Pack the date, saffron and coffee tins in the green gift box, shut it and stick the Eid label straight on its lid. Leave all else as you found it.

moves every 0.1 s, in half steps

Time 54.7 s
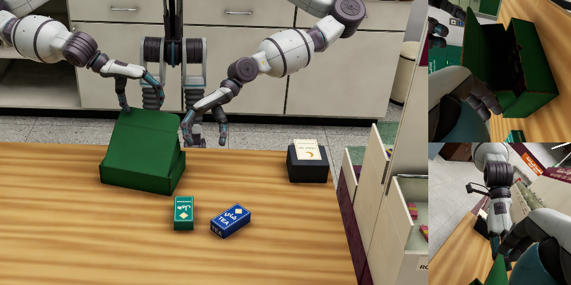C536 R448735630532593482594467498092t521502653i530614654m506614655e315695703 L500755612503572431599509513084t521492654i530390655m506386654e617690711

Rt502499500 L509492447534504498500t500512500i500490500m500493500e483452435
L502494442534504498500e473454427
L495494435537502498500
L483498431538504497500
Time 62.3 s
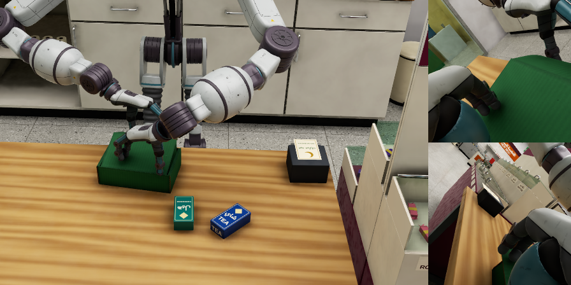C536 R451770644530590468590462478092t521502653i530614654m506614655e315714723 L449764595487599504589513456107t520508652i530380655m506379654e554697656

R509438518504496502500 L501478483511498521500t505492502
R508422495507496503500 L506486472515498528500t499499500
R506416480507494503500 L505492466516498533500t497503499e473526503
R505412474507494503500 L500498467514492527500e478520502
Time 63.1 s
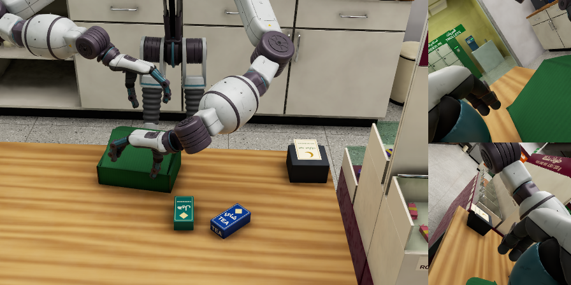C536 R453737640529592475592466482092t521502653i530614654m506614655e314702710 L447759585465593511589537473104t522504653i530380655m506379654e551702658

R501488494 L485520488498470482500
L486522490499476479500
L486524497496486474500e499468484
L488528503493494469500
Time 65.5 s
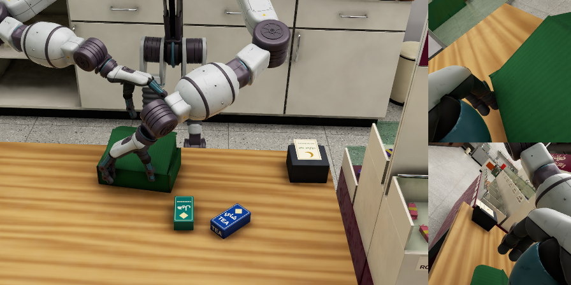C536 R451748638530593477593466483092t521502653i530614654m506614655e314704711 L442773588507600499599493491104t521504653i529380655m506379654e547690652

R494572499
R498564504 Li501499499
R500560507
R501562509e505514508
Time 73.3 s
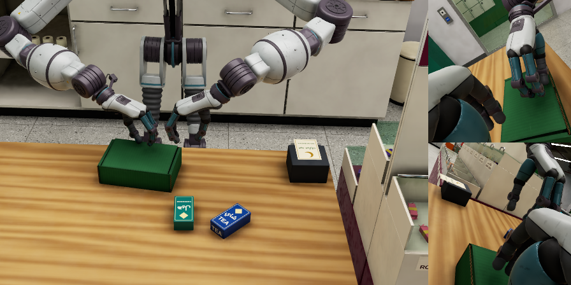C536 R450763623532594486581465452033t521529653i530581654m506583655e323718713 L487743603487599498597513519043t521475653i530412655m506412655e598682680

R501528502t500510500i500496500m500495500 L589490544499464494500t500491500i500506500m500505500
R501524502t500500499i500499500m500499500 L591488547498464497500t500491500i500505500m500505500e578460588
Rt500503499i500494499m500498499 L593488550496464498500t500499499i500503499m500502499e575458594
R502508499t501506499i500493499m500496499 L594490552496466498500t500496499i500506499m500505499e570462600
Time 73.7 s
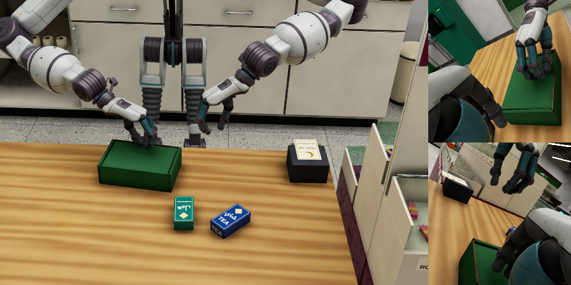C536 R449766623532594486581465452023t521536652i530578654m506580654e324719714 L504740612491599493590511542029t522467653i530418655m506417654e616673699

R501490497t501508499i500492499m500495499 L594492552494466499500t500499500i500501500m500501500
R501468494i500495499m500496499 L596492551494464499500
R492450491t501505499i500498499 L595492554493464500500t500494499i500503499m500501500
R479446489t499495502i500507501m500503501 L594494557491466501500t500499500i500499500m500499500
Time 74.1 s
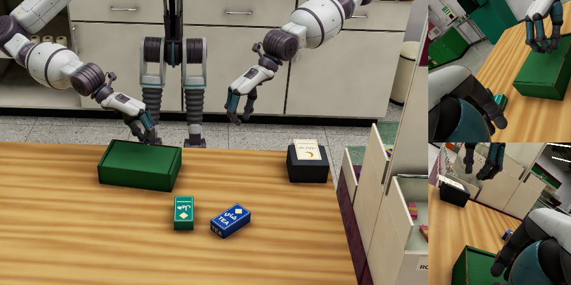C536 R448759621532594486581465452008t522544651i530571653m506575653e323717712 L528738624494599485574514566023t522464653i530422654m506419654e628665724

R456450483i500508502 L593496558489466502500
R434456473 L592498556490466504500m500499500
R420464470 L587502552490466504500
R415466466 L584506547488468503500
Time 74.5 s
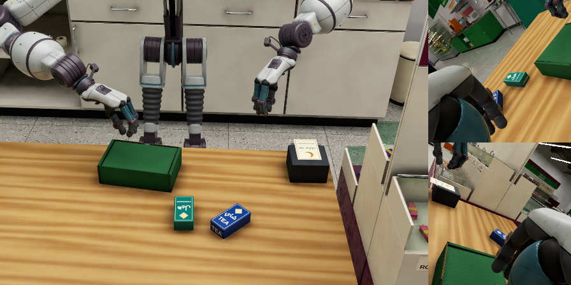C536 R434749616532594486581465452020t521538653i530578655m506578654e316709714 L548738636496597476554522581026t521465653i530419654m506418654e634655749

R416468468 L579510543488470503500
R422470469 L574512539487470506500
R440476476 L565516532487472506500e499484567
R459484483 L561520526487476506500e498500560
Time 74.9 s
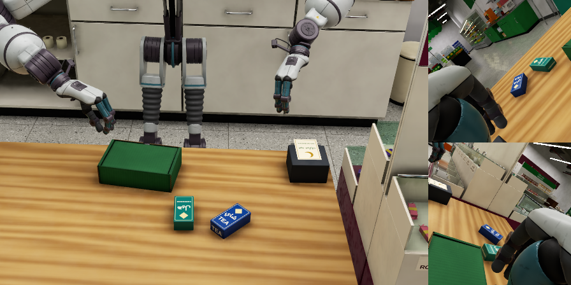C536 R419743610532594486580465452020t521538653i530578655m506578654e311702717 L563741644498594466535532588026t521465653i530419654m506418654e635647766

R481492493 L556524522485478507500
L553528521484478508500
L553530521480476510500
L553534524478476509500
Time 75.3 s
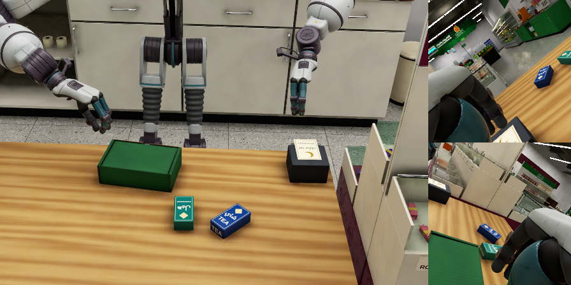C536 R417743609532594486581465452020t521538653i530578655m506578654e310701717 L575747648499589454517545588026t521465653i530419654m506418654e634651777

R500502500 L550536528476478510500
L549538529476478510500e498514515
L538532523479482508500e503496486
L526524515487488506500e505490478
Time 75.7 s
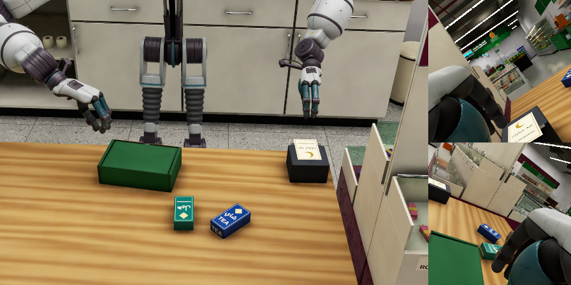C536 R417743610532594486581465452020t521538653i530578655m506578654e310701717 L585753653500580440501560580026t521465653i530419654m506418654e633654781

L512512504494494501500
L504504500
L500500500500500500500
hold
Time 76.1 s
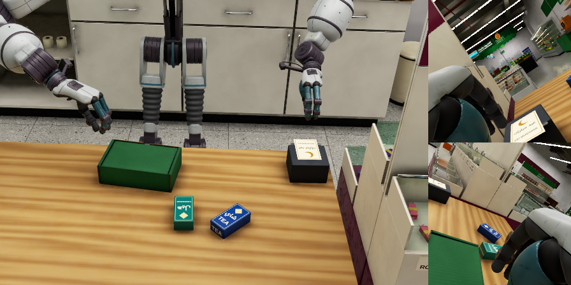C536 R417743609532594486581465452020t521538653i530578655m506578654e310701717 L586754653501579439499561579026t521465653i530419654m506418654e633654779

hold
hold
hold
L502500499
R499502498
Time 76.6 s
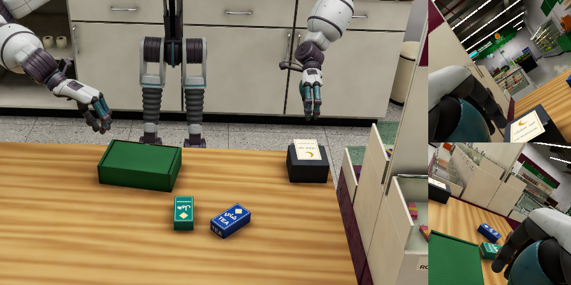C536 R417743609532594486581465452020t521538653i530578655m506578654e310702717 L586754653501579439499561579026t521465653i530419654m506418654e634653779

hold
R500500500
hold
hold
L496510493497500499500
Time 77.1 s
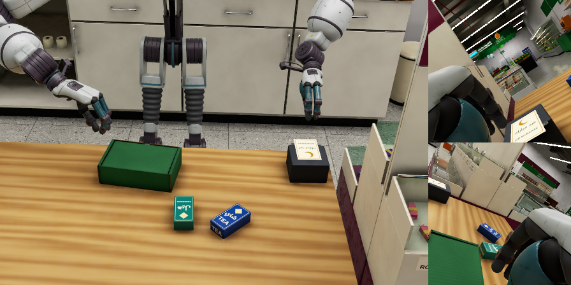C536 R417743609532594486581465452020t521538653i530578655m506578654e310702717 L586754653501579439499561579026t521465653i530419654m506418654e633653779

L489526483491500501500e508506434
L483544473487500501500e510514392
L479554463486500500500
L479548459487500499500
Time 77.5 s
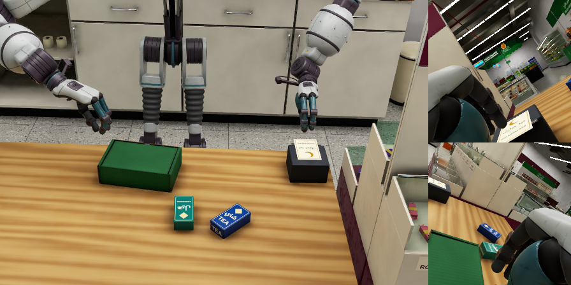C536 R417743609532594486581465452020t521538653i530578655m506578654e310701717 L583762648500573432499568573026t521465653i530419654m506418654e635657760

L486530459492498498500
L495514461e493522455
L498506463e496516474
L500502474500500500500t500497500i500503500m500503500e498510489
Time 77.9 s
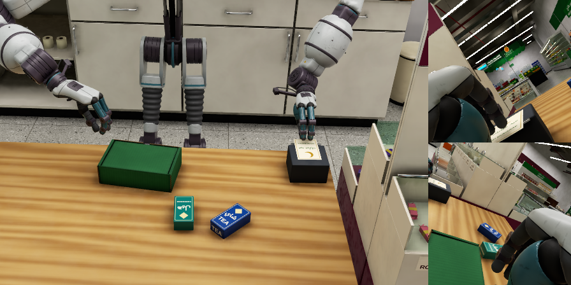C536 R417743609532594486581465452020t521538653i530578655m506578654e310702717 L581767639502571430499570571026t521465653i530419654m506418654e634662747

L499494484t500495500i500504500m500504500
Li500505500m500504500
L500496500t500496500i500505500m500505500
L500496500t500497500i500505500m500505500
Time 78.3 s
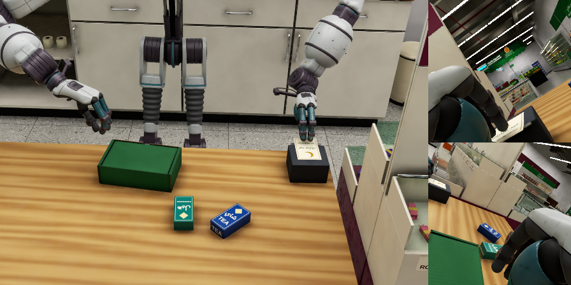C536 R417743609532594486581465452020t521538653i530578655m506578654e310702717 L581766637501571429499571571015t522460653i530425655m506424654e634662747

L500496500t500497500i500505500m500505500
L499496498t500496500i500505500m500505500
L499496498i500505500m500505500
Lt500496500i500505500m500505500
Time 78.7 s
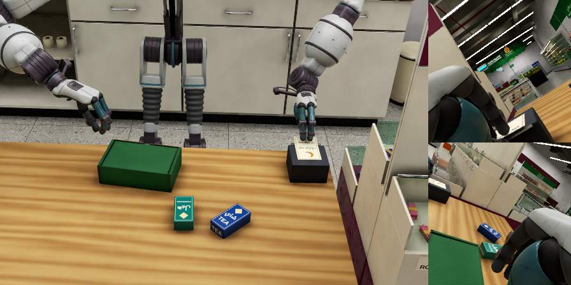C536 R417743609532594486581465452020t521538653i530578655m506578654e310702717 L581765637501571429499571571005t522456653i530431655m506430654e634662747

L502496499t500496500i500505500m500505500
Lt499496500i500504500m500504500
Lt500498499i500502499m500500499
Lt500494498i500504498m500501499
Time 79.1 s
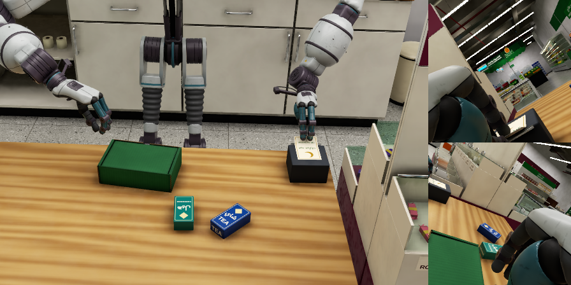C536 R417743609532594486581465452020t521538653i530578655m506578654e310702717 L581765637501571429499571571001t522454654i530434655m506433655e634661748

L500502500t501490496i500507497m500502498
Lt501490497
Lt501490497i499508497m500504499
hold
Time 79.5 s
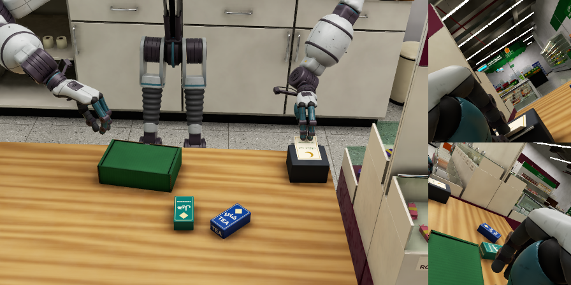C536 R417743609532594486581465452020t521538653i530578655m506578654e310702717 L581765637501570429499571570000t522452652i530434655m506433654e634661748

L500494500
L500484500
L499476503i500508497
L500472504m500503498
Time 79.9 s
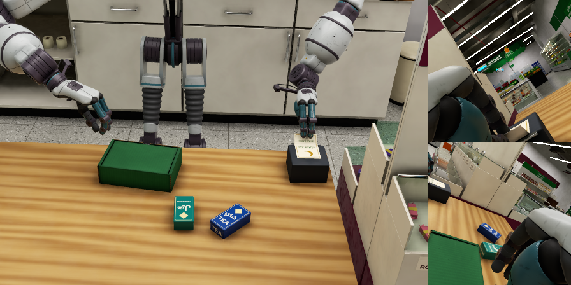C536 R417743609532594486581465452020t521538653i530578655m506578654e310702717 L581761637501571429499571571000t522451652i529435654m506434654e634660750

L500462504
L500450507
L501436509
L499422510
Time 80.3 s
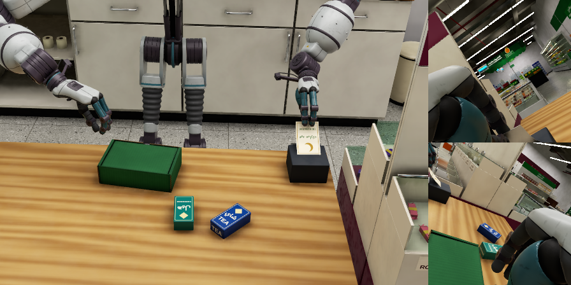C536 R417743609532594486581465452020t521538653i530578655m506578654e310702717 L581749638501571429499571571000t522451652i529435654m506434654e635655759

L484422508
L460430499498502501500
L435454486
L415480473498502501500
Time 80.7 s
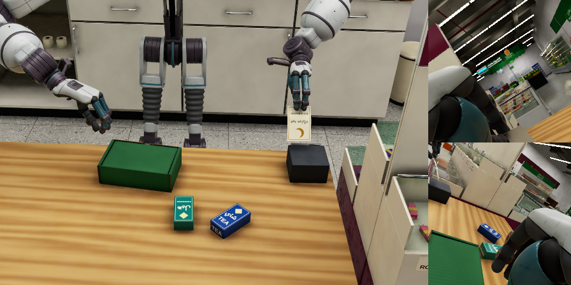C536 R417743610532594486581465452020t521538653i530578655m506578654e310702717 L570736637501570429499571570000t522451652i529435654m506434654e635652764

L404498468498504501500
L400504468
L401502470500504500500
L399500471e483536397
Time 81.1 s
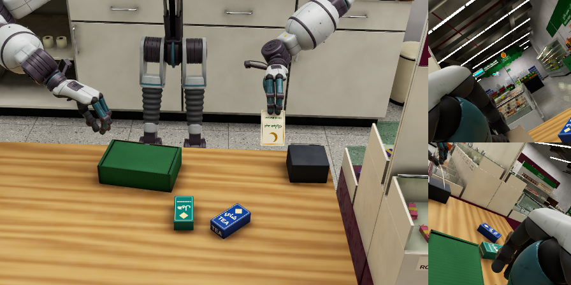C536 R417743609532594486581465452020t521538653i530578655m506578654e310702717 L551737631498570429501571570000t522451652i529435654m506434654e634660746

L401502470499502503500e477534392
L402500467498502501500e470536391
L401504470500504500500e465538395
L399502471e459538396
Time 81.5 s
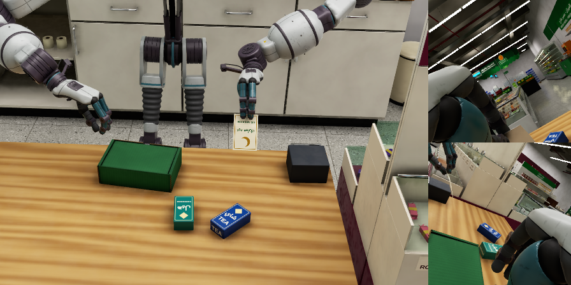C536 R417743609532594486581465452020t521538653i530578655m506578654e310701717 L529737624496570428501572570000t522451652i529435654m506434654e627668722

L401504474498504501500e451540399
L401502477e446538402
L398508481501502502500e441542405
L397504479501504502500t500492497m501504498e435540411
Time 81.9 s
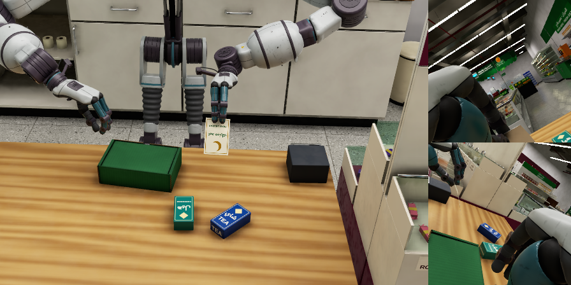C536 R417743609532594486581465452020t521538653i530578655m506578654e310702717 L505738619494570428502572570000t522451652i529435654m506434654e616677700

L398506484498504501500e430540414
L398508488e426540419
L398508488498502501500e420540425
L397508489500504500500e419538430
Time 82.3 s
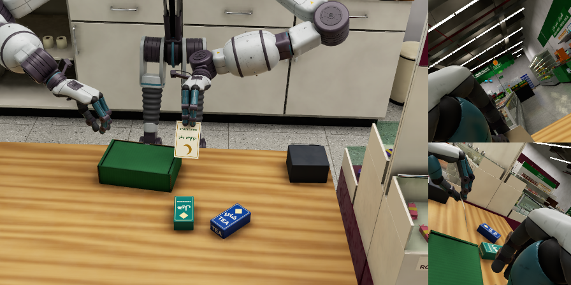C536 R417743609532594486581465452020t521538653i530578655m506578654e310701717 L482740615492569428503572569000t522451652i529435654m506434654e599685682

L398512491500504500500e418540436
L398508491e414536441
L399508493499502503500e412534446
L400508491499504503500e412532454
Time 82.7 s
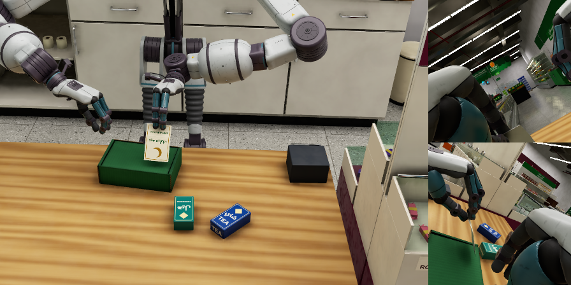C536 R417743609532594486581465452020t521538653i530578655m506578654e310701717 L460742613490569428504573569000t522451652i529435654m506434654e580694669

L416510494e427528466
L437504494e445518476
L465502496498502501500e468508487
L488502500
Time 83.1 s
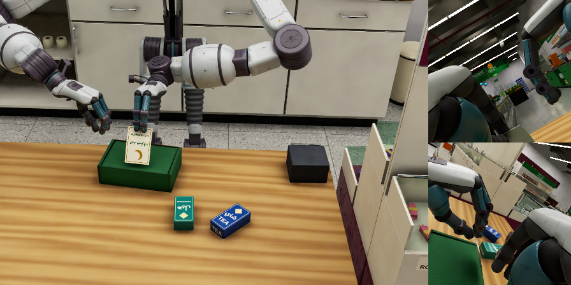C536 R417743609532594486581465452020t521538653i530578655m506578654e310701717 L448743612489568428505573568000t522451652i529435654m506434654e567698663

hold
hold
L500502500
L496512500496502498500
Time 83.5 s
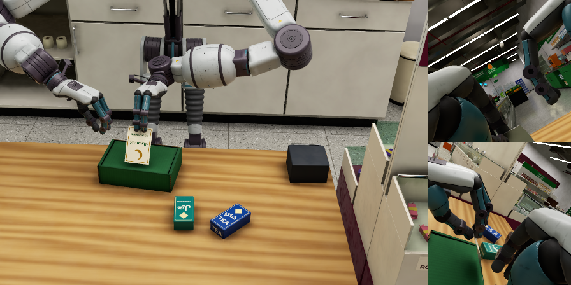C536 R417743609532594486581465452020t521538653i530578655m506578654e310701717 L448743612489568427505573568000t522451652i529435654m506434654e567698663

L492524503493504497500
L496530509493504497500
R504500500 L501530516494504499500e497514507
R518506496 L501530521e497514507
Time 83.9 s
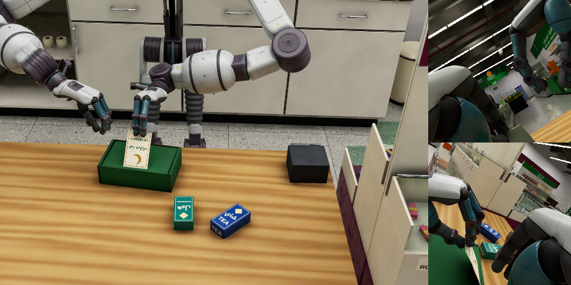C536 R418743609532594486581465452020t521538653i530578655m506578654e310702717 L447749615488565425508576564000t522451652i529435654m506434654e566701664

R536514489 L504528521e497516507
R560524483 L506532520
R578530477 L503532517
R587534477e550536452 L503532512
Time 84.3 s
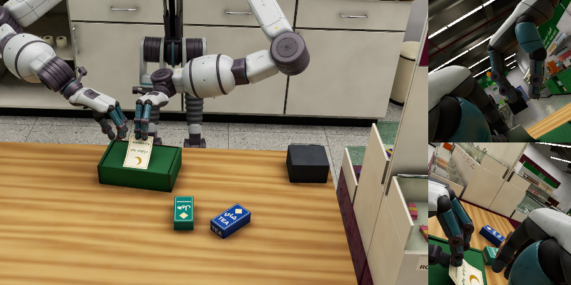C536 R432749605532594487581466452020t521538653i530578655m506578654e318708710 L448756619488565425508576564000t522451652i529435654m506434654e566706666

R585536478e551534454 L502532511
R577532483 L501530509
R563532491 L501528506
R540532508 L501522502e494506501
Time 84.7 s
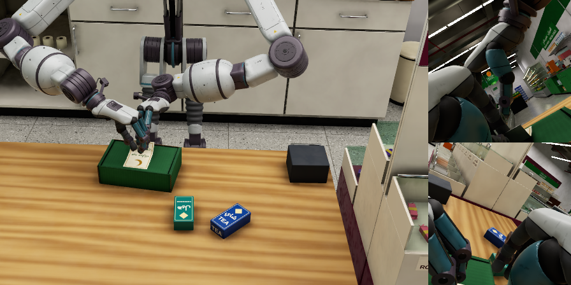C536 R447756602532594487581466452020t521538653i530578655m506578654e328715701 L448763620488565425508576564000t522451652i529435654m506434654e565709668

R520536521 L501520502
R507534522 L498512501
R501526516
R498522508
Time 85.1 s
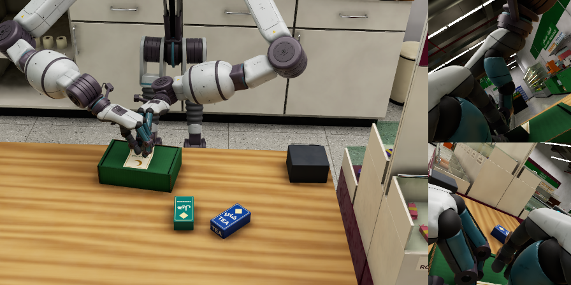C536 R449762606532594486581465452020t521538653i530578655m506578654e329718703 L448764621488565425508576564000t522451652i529435654m506434654e564710668

R498522504
R497522499
R497518499
R497512499
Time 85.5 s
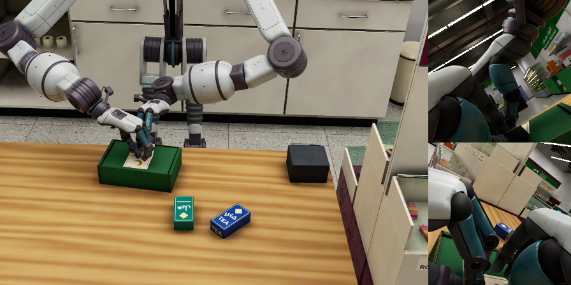C536 R448766607532594486581465452018t521539653i530578655m506578654e329719705 L448764621488565425508576564000t522451652i529435654m506434654e564710668

hold
Rt500496501
hold
Rt499495501 Lt500494498i500505498m500502499
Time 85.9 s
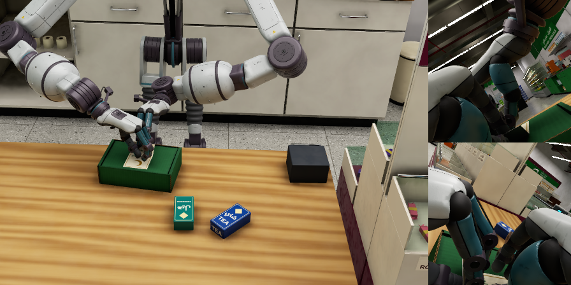C536 R448766607532594486581466452017t522541653i530578655m506578654e329719705 L448765621488565425508576564000t521451652i529435654m506434654e564710668

R502514499t499494501 L501500497t500498500i500502500m500501500
R500516500 L501496497t500501500i500499500m500499500
R500518500t499493501 L500494496
R502516499t499492502 L499494498i500499500m500499500
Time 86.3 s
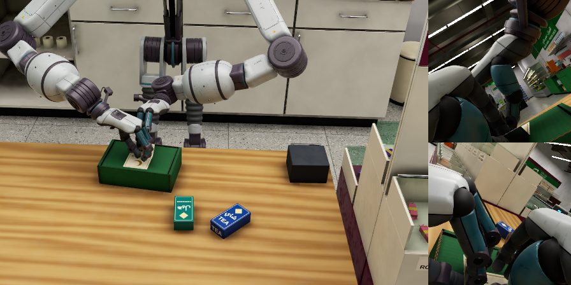C536 R448766607532594486581466452016t522542652i530578655m506578654e329719705 L448764621488565425508576564000t521453652i529434654m506433654e565710668

Rt499490502 L501494506t500501500i500498500m500498500
Rt498490503 L502492515t500502500i500496500m500496500
Rt498489503 L504488521t500507499i500491500m500491500
Rt496489503 L503488527t500509499i500490500m500491500e503498501
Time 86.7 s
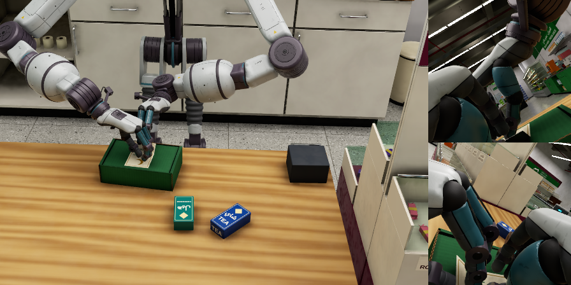C536 R448766607532594487581466452017t527541653i530578655m506578654e329719705 L449763623488565425508576564013t521461653i529428654m506427654e565710669

Rt493489502 L503488531t501508499i500492500e503498501
R498516497497500499500t490488502 L503488531t500505500m500497501
Rt489488502 L503490524
R498518497t488487502
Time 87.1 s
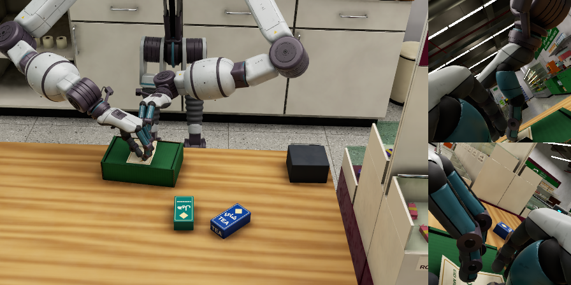C536 R448766607532594486580465452017t526541653i530578655m506578654e329719705 L449761628487564425508576564024t522467653i529422654m506422655e566710669

Rt488486502 L500496507t500499500
Rt487486502 Lt500497500
Rt488486501 Lt500495500
Rt487485501
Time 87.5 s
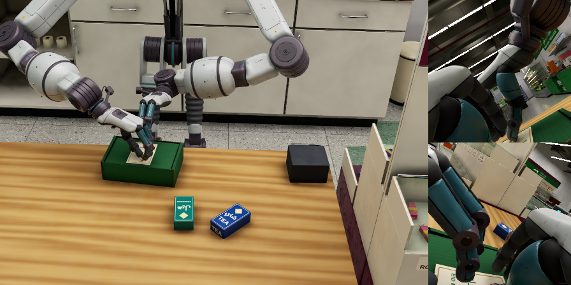C536 R449766607532594486580465452018t524540653i530578655m506578654e329720705 L449761628488565425508576564021t522464653i529422654m506422655e566710670

L499502494
Rt487484501 L497502492
Rt487484501
Rt487484501
Rt487484501
Rt487483501
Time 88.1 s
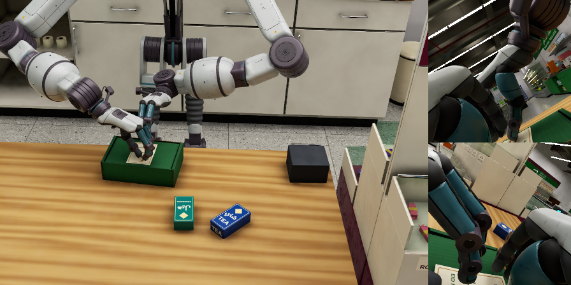C536 R449765607533594486580465452019t522539653i530578655m506578654e329720705 L449761628488565425508576564020t522462653i529422654m506422655e566711669

R494516494 L504498495t500503500i500497501m499497500
R499506494498498501500t488483502 L517486494504504500500t500506500i500493500m499493500
R502496492498496501500t490483502 L535472492509510499500t500502500i500497500m500497500e556450503
R503494482t493485502 L563458487518516498500t500504500i500496500m500496500e593416513
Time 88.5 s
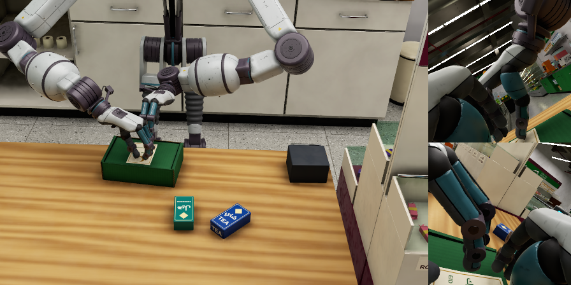C536 R449765607532594486581465452023t515535653i530578655m506578654e330719704 L451759627486566426510575566028t522466653i530418654m506418655e572706670

R500500477t497490501 L584450480522520498500t500506500i500495500m500495500e620390529
R497512483t500496500 L595452471527522497500t500509500i500491500m500491500e628374547
R496520493t501498500 L597460463528524496500t500511500i500489500m500489500e623372560
R500508504t502501500 L597466456530526495500t500511500i500489500m500489500e609376569
